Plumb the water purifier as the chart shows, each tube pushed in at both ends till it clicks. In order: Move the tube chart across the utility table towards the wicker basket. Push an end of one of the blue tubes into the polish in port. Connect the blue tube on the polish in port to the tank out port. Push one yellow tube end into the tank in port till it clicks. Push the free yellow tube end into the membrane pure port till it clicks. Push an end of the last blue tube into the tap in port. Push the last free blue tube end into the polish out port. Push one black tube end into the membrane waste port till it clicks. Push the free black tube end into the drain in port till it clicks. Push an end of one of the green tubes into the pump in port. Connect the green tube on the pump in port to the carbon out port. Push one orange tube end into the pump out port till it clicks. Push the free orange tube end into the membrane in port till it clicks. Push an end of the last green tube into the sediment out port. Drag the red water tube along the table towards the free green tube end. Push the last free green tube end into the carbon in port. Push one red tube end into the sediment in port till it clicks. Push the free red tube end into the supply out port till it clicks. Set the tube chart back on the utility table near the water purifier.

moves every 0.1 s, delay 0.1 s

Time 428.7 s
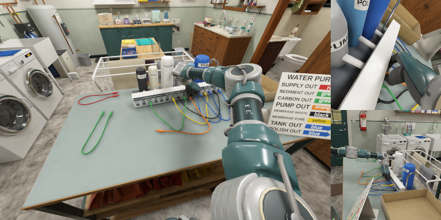C543 R541623414495600504597504525007t513537623i524558625m508559624r490543556l478542551e561552336 E464543

R499499497t500499500i500500499m501500500e501497499
Rt500499500i500501500m501501500
R499499497t500498500i500501500m501501500
R499499497501501500500t500498500i500502500m501502499
R500499496501503500500t500497500i500502500m501503499
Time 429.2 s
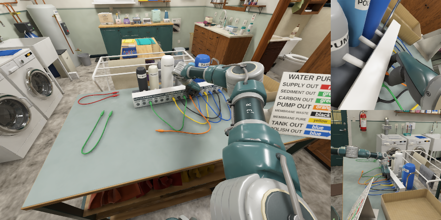C543 R541622413495600505597504525013t513534623i524561625m510561624r490543556l478542551e562551335 E464543

R501500491503509499500i500502499
R503502485505515498500
R504502483507518498500t501498500i500501500m499501501r500499502l500499501
R503501484506516498500i500501501m497500501r500498506l501497503
R502500490504510499500t501498501m498500501r500499504l501498506
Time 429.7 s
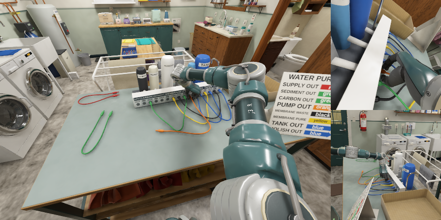C543 R542623409499599514600500504018t514531623i524564624m510564624r490543557l478542551e564551335 E464543

R501500495501504500500m498500501r500498506l501499504
Rt501499501m498501501r500499505l500500502
Rt501502500i500498500m498498500r500499505l500499504
R499499499t501505500i500496500m499495500
hold
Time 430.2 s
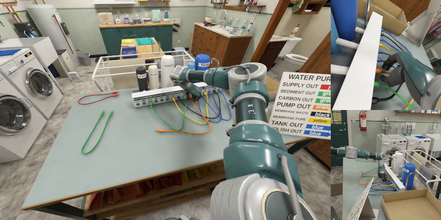C543 R542623407500599516600500498016t515531624i524562625m506562625r490540566l478539559e564551335 E464543

Rt500504500i500496500m500496500
Rt500504500i500496500m500496500
Rt500504500i500496500m500495500
Rt500504500i500496500m500495500
Rt500505500i500496500m500494500
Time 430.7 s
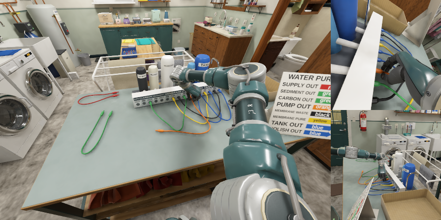C543 R542623407500599516600500498006t515536625i524557625m506557626r490540566l478539560e563551335 E464543

Rt500506499i499495500m500494499
Rt500502499i499500500m500493499
Rt500510497i499496499m500494497
Rt502524492i498490496m499488494r500500497l501501498
Rt504536484i496484493m498483490
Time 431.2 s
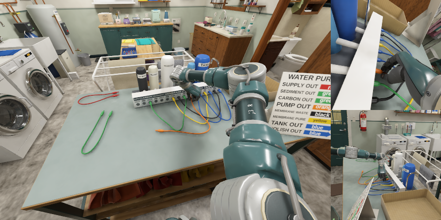C543 R542623407500599515600500498003t516537625i524554626m507555627r490540566l478539559e563551335 E464543

Rt504538481i496483492m498481489r500500497l501501497
Ri496482492r500500497
Rr500500497l500500498
Ri492484493m499480489r500500497l500500498
R499500500t505537481i491485493r500500497l500500498
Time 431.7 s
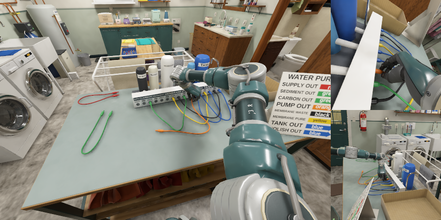C543 R543623407500599516600500498000t515538625i528552625m505555626r490540561l479540556e563551335 E464543

R500500500l500501498
Ri494480491r500501497l500501498
R503500499l500501498
Ri501480491l500501498
Rr500501499
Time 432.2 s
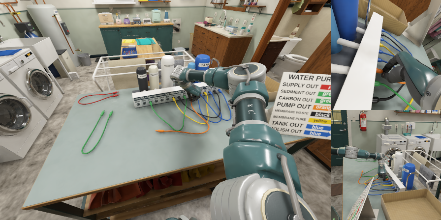C543 R543623408500599516600500498001t514538625i517555626m506553626r490541557l478541552e564551335 E464543

hold
Ri494483492r499501499
Rr499501499
R499499501501501500500
R498499503501503500500
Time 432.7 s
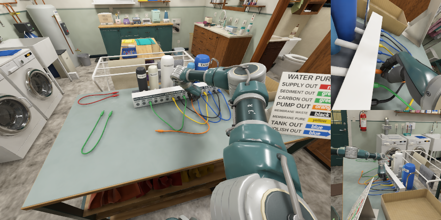C543 R543623408500599515600500498000t516538625i527553626m507554627r490542556l478542551e563551335 E464543

R496499506501506501500
R494499509502508501500
R493498511502508501500
R493498511502505501500
R493498510
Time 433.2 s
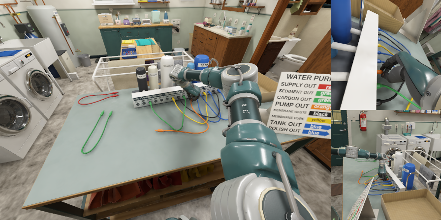C543 R542623410502599515599500486000t515538625i526553626m507554626r490543556l478542551e558553339 E464543

R493497509t505537481
R493496509
R494496509t505538481i493482492
R495496509
hold
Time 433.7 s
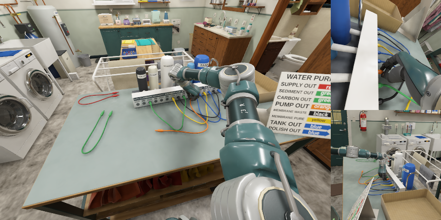C543 R542622410501599516599501485000t515539625i525555626m507554626r490543556l478542551e557552338 E464543

R496497505502500500500i494480491m498481489
hold
R495498505
R494499504m499480489
R494500504501498500500
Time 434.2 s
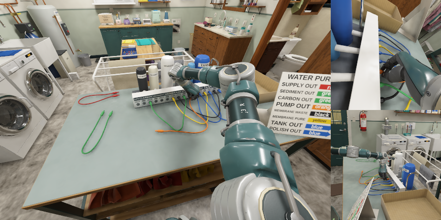C543 R541622410502599516599500485000t514539625i524555626m506554626r490543556l478542551e557552338 E464543

R497501502500494500500
R501501500500490500500
R503502499499490500500
R503502497499492500500
R502501497500495500500
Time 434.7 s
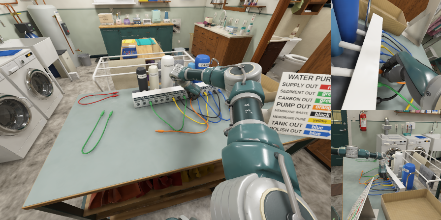C543 R542622409500599515600500498000t514539625i524555626m506553626r490543556l478542551e562551336 E464543

hold
hold
R500501499500501500500t505537481m499481489
R499501500500502500500t504526488i497488494m499489493r500500502l501499501
R499501499500502500500t502504496i500505499m500504497r500499504l501497503
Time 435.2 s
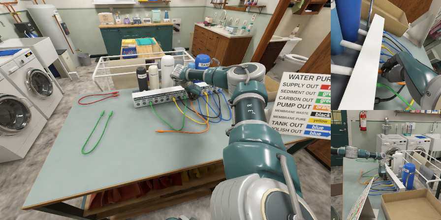C543 R543622409500599516600500499000t514539625i524554626m505554626r490542557l478541551e563551335 E464543

Rt501488499i501515500m501514499r500499506l501498507
R499500498t501484500i500515500m502515500r500499504
R499497497500499500500t500483501i499511500m501513501l500500504
R500487492499495500500t500493500i499503499m500505500r500500502
R504478487497490501500t500499500m500502500l500500502
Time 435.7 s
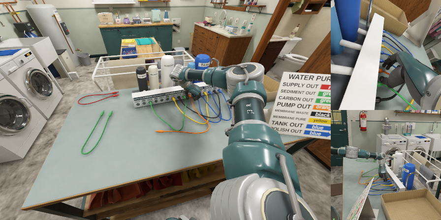C543 R542620407499599515600500503032t515523624i524570625m506571625r490541563l478539559e564551334 E464543

R508477475496486501500m500499500r500500502
R511481465496483501500r500500502
R512486462496484501500
R510490467496487502500r500499501
R505495480497492501500
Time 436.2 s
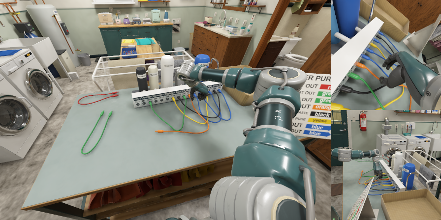C543 R547612392494600507596504528031t515524624i524569625m506570625r490541566l478539560e584551323 E464543

hold
hold
hold
hold
hold
hold
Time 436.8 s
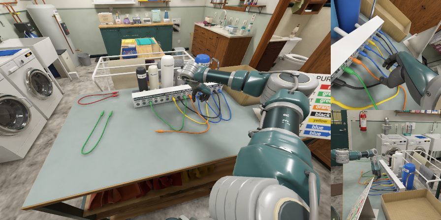C543 R548612391494600506596504529031t515524624i524569625m506570625r490540566l478539560e585551322 E464543

hold
R489500488500494500500
R477501477500487500500e506499495
R468501469501479499500
R464502466501474499500
R465504466500471499500
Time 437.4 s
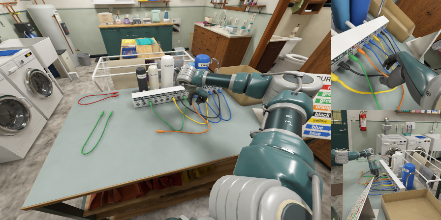C543 R538613382494600506587502549031t515524624i524569625m506570625r490540566l478539560e588552320 E464543

R466503467500470499500
R467503469500470499500
R468502469500470500500
R468502469500471500500
R467502467500471500500
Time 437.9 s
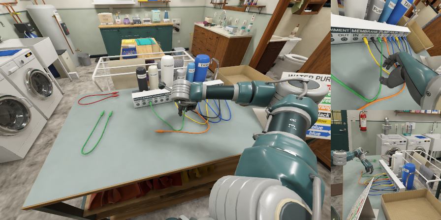C543 R519615364494600502545501589031t515524624i524569625m506570625r490540566l478539560e591554318 E464543

R464503466501471500500
R463503465501473500500
R467503468500480500500
R474502475500487500500
R485501485500494500500
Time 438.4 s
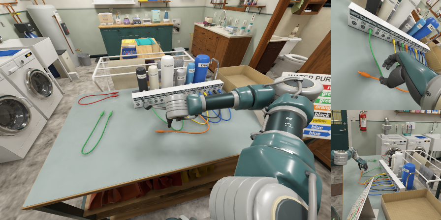C543 R502617348494600500505500600031t515524624i524569625m506570625r490540566l478539560e586553322 E464543

hold
hold
hold
hold
hold
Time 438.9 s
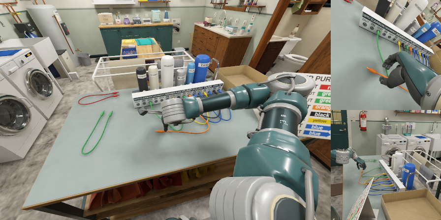C543 R501617347494600500504500600031t515524624i524569625m506570625r490540566l478539560e585553323 E464543

hold
R492507500500499500500t500505500i500496500m500495500
R485515501
R483519502500499500500t500505500m500495500
R486518501t500503500i500496500m500497500
R492516499t500504499i500499500m500498499l501500499e489501507
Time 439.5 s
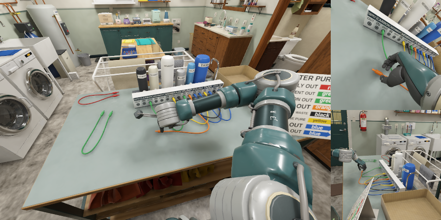C543 R495624348494600500502500600020t515529624i524565625m506564625r490540566l478539560e578552328 E464543

R498515498t500501500m500499500l501500500e494500504
R500512499t500503499i500499500m500498500
R500510499t501509498i499495499m500495499r500500498l500500498
R500506499t499500500i500501500m500500501r500500501l500500499
R500503498t500505499i500498500m500498500r500500499l500500499
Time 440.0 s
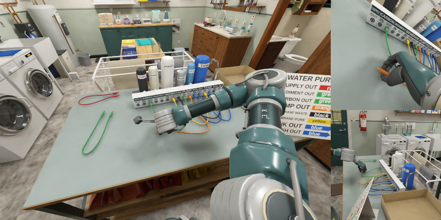C543 R494630348494600500502500600012t516535623i523562625m506561624r490540565l479539559e575553330 E464543

Rt501511497i499495499m500495499r500501497l500500498
Rt501516495i499492498m500493498r500500497l501500497
Rt501514495r500500497
Rt501515494i499492497m499492497r500500497l501501498
Rm499491497l500501498
Rt501514495r500501497l500500498
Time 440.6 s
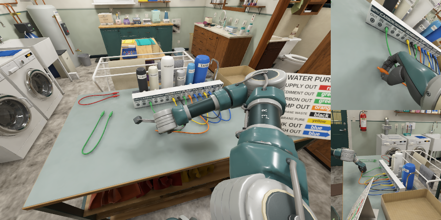C543 R494630349494600501502500600008t516537623i523561624m506560624r490541560l479540554e575553330 E464543

Rl500500498
R501494496
R501478496r500501498l500501498
R504464500500506500500
R508460506500516500500
R511467513499524501500i499493498r500501499l500501499
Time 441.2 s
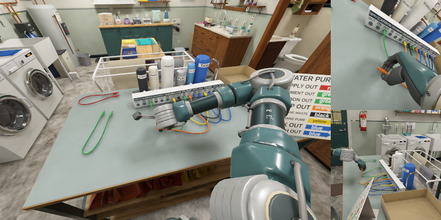C543 R496618349494600501513500599009t516536623i523561624m506559624r490542557l478541552e577551328 E464543

R513476519499529501500
R515485522499531500500e491491504
R516492523499531500500e490492504
R515497524500530500500
R515501524500531500500
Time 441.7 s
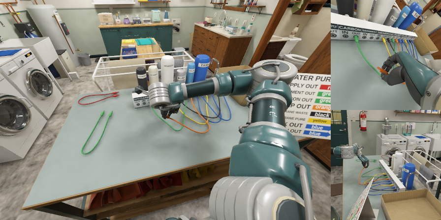C543 R503610360493600502557502582009t516536623i523561624m506559624r490543556l478542551e573546330 E464543

R515505525500531500500
R516508526500530501500
R515509525500526501500
R514508522500520500500
R510506515501512500500
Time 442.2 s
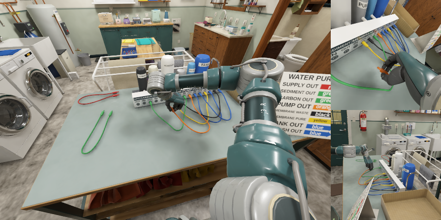C543 R512614375494600505591504540009t516536623i523561624m506559624r490543556l478542551e567547333 E464543

R504502507501505500500
R501500500
hold
hold
hold
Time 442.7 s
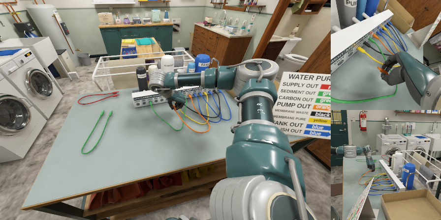C543 R513614377494600506593504536009t516536623i523561624m506559624r490543556l478542551e567548333 E464543

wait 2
R495505512
R491511525499499500500
R488515534498498499500
R489515534e472502510
R490511529500499500500
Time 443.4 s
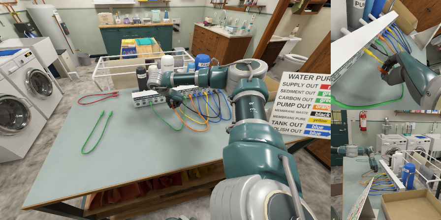C543 R509621389495600503593504538009t516536623i523561624m506559624r490543556l478542551e557549337 E464543

R492506522
R496502512
hold
Rt500515495m500491496
hold
